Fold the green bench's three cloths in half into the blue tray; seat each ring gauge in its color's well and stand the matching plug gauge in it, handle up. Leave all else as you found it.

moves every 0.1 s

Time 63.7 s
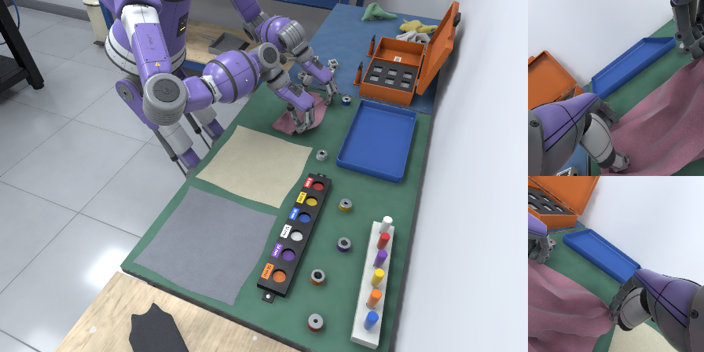C547 R525670461503600498592496461000t516542622i521556625m504556624r488552622e442622422 L543679506502600500408502540057t515489624i521417625m504418625r487417622e493653584

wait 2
Lt501498500i500501500r500503500
Lt501493500i500503500m500502500r500506500
Lt501489500i500506500m500503500
Lt501487499i500506499m500504499
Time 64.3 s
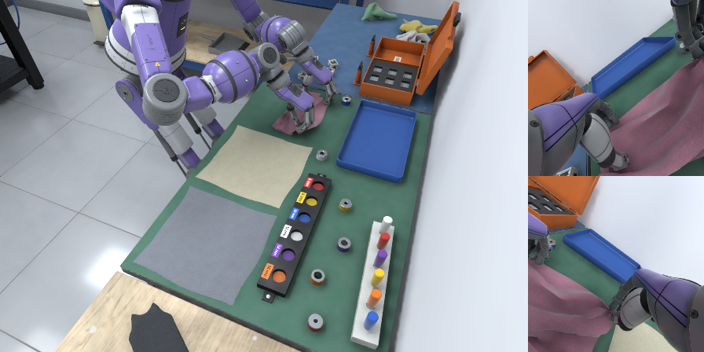C547 R525670461503600498592496461000t516542622i521556625m504556624r488552622e442622422 L543679506502600501408501540053t515488624i521420625m504419625r487422622e493653583

Lt501487499i500506500m500504500r500502500
Lt501489499i500504500m500504500r500503500
Lt501491499i500504500m500504500r500505500
Lt501493500r500505500
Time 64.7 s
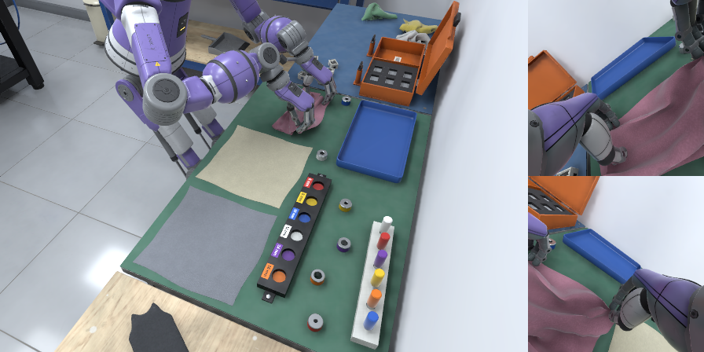C547 R525670461503600498592496461000t516542622i521556625m504556624r488552622e442622422 L543680506502600501408502540038t515479624i521427625m504424625r487427622e493653583

Lt501496500m500503500r500504500
Lt501498500m500501500r500501500
Lt500502500i500499500r500497500
Lm500501500
Lt500501501i500499501r500500499
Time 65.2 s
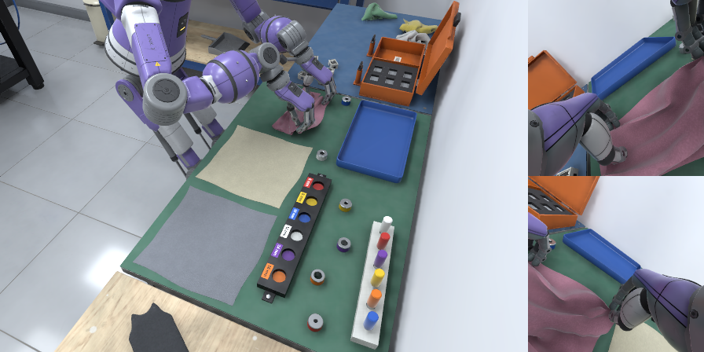C547 R525670461503600498592496461000t516542622i521556625m504556624r488552622e442622422 L543679506502600501408502540037t515479624i521427625m504426625r487427622e493653583

Lt501499500r500505500
Lt501494500i500503500m500501500
Lt501489498i500506499m500503500r500504500
Lt501488498i500506499
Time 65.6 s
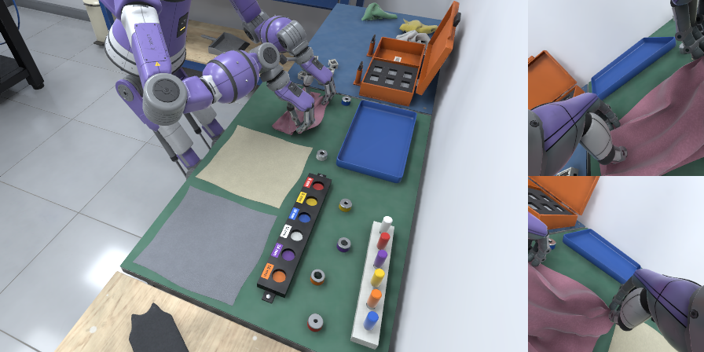C547 R525670461503600498592496461000t516542622i521556625m504556624r488552622e442622422 L543679506502600501408502540034t515477624i521429625m504428625r487431622e493653583

Lt501489498i500505499m500503499r500502500
Lt501492498i500504499m500503499r500502500
Lt501496500r500503500
Lt500499500m500502500
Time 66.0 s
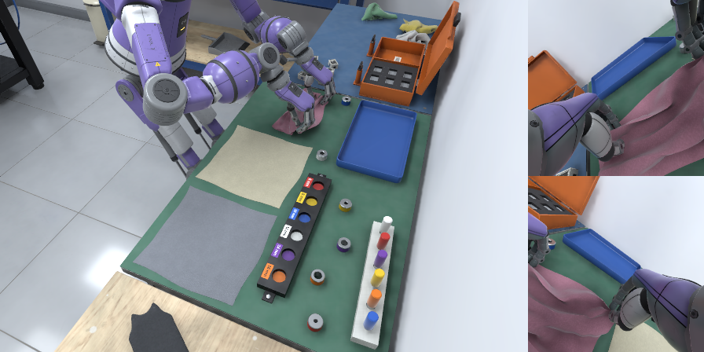C547 R525670461503600498592496461000t516542622i521556625m504556624r488552622e442622422 L543680506502600500408502540019t516467622i521433624m504432624r487434622e492653583

Lt500498500i500504500m500502500r500502500
Lt500497500
Li500504499m500502500r500502500
Lt500496499i500504499m500502500r500502500
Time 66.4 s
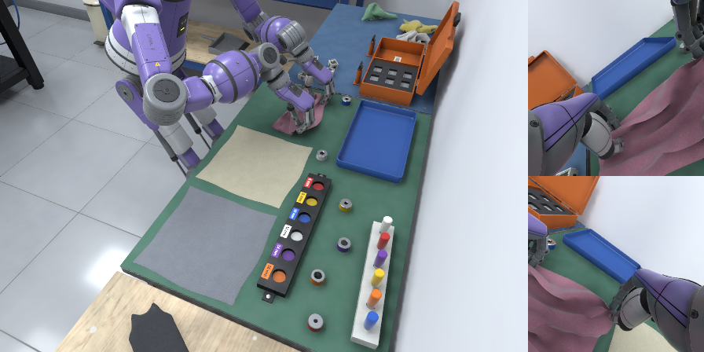C547 R525670461503600498592496461000t516542622i521556625m504556624r488552622e442622422 L543680506503600500408502540015t516464622i521435625m504434624r487436622e492653584

Li499505499m500503500r500502500
Lr500502500
Lt500498500
Lt500498500i500503500m500501500
Lm500502500r500501500
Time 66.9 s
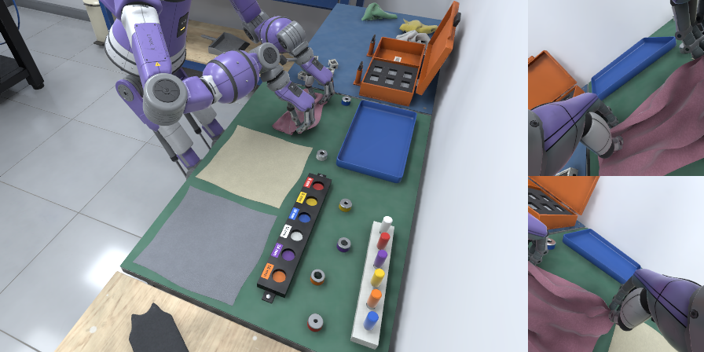C547 R525670461503600498592496461000t516542622i521556625m504556624r488552622e442622422 L543680506503600500408502540008t516461622i521439624m504437624r487439622e492653584

Lt500498500r500502500
Lt500498500i500504499m500502500
Lt500497500r500502500
Li500504499m500502500
Li500504499r500502500
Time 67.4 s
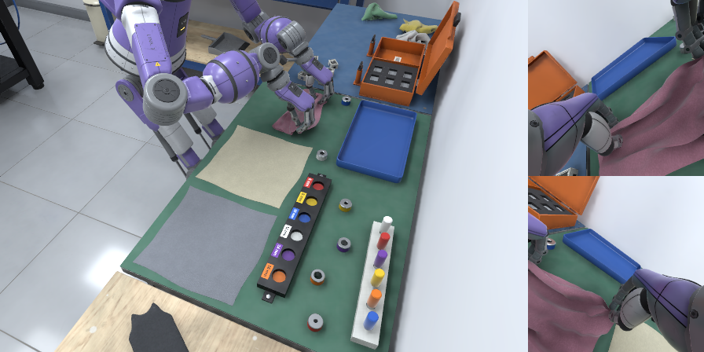C547 R525670461503600498592496461000t516542622i521556625m504556624r488552622e442622422 L543680506503600500408502540003t516458622i521440624m504439624r487442622e492653584

Lt500498499i500504499m500502500r500502500
Li500504500
hold
Li500504499m500502500r500501500
Lt500498500i500504499
Lr500501500
hold
Lt501497499i500505498m500502499r500501500
Lt501496499r500501500
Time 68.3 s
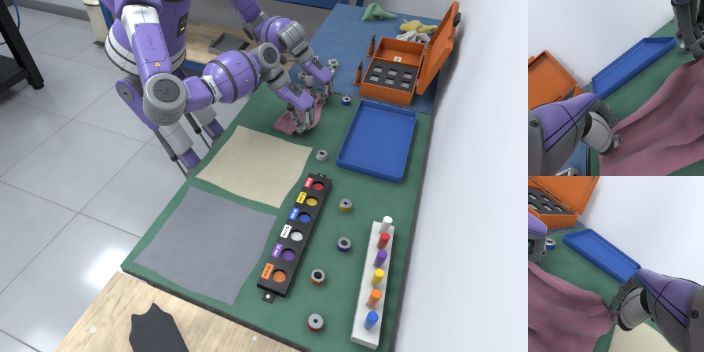C547 R525670461503600498592496461000t516542622i521556625m504556624r488552622e442622422 L543680506503600500408502539000t516457622i521442624m504442624r487445622e492653584

Lr500501500
Li499505499
hold
L499500500
R500499500 L500499501r500501500
R500498500 L500495501m500502500
R500498500 L500492500
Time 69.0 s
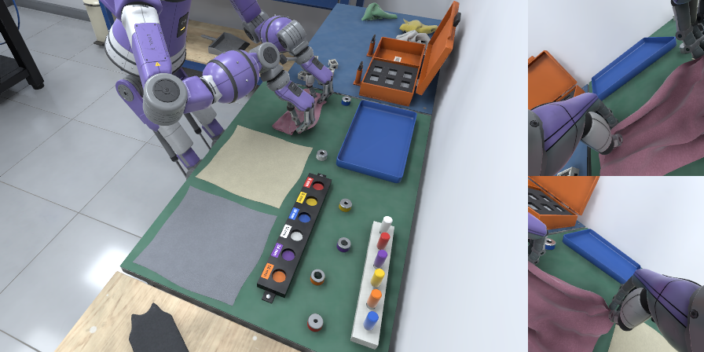C547 R525669461503600498592496461000t516542622i521556625m504556624r488552622e442622422 L543679507502600500408502540000t516458622i520443625m504442624r487446622e493653584

R500498500 L500489500
R500497500 L501488500i500505498m501502499
R500496500 L501488500499500500500t501495498
R500497500 L501488500
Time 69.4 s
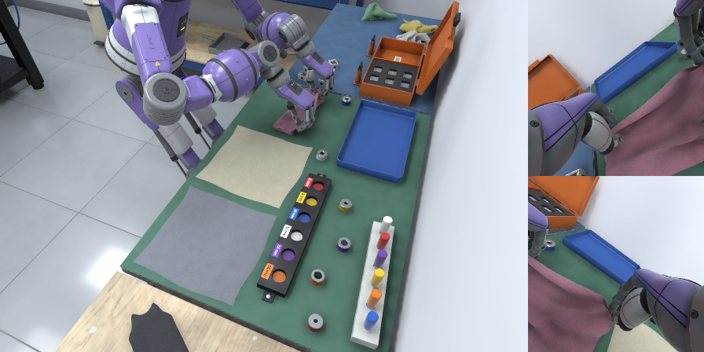C547 R525668461503600498592496461000t516542622i521556625m504556624r488552622e442622422 L543674507502600500408502540000t516458622i521443625m504442625r487446622e494652583

R500497499 L500488500499500499500
R500496499 L500488500
R500495500 L500488500t500495499
R500494500500500499500 L501487500499500499500
